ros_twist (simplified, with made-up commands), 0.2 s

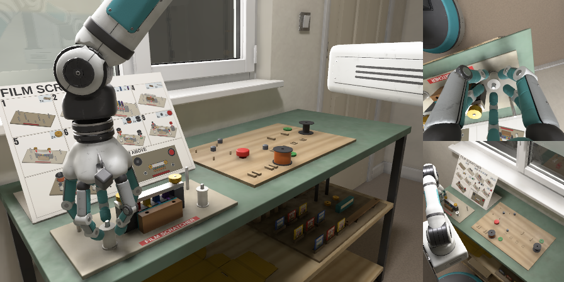R 227 609 818, 0 -1 -100, 81 59 0, 40, tips 0 -28 147, 26 -9 147, 16 23 147, -16 23 147, -26 -8 147. Base. Camera -280 626 1103, 88 -37 -29, -39 -92 -2

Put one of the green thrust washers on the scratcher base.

twist: {linear: {x: 0.003, y: -0.001, z: 0.178}, angular: {x: 0.00, y: 0.00, z: 0.00}}
gripper: {position: 0.055}
thumb: {thumb_x: 0.000, thumb_y: -0.021, thumb_z: 0.000}
index: {index_x: 0.016, index_y: -0.006, index_z: 0.000}
middle: {middle_x: 0.011, middle_y: 0.016, middle_z: 0.000}
ring: {ring_x: -0.010, ring_y: 0.015, ring_z: 0.000}
little: {little_x: -0.021, little_y: -0.010, little_z: 0.000}
cmd_vel: {linear: {x: 0.000, y: 0.000}, angular: {z: 0.00}}
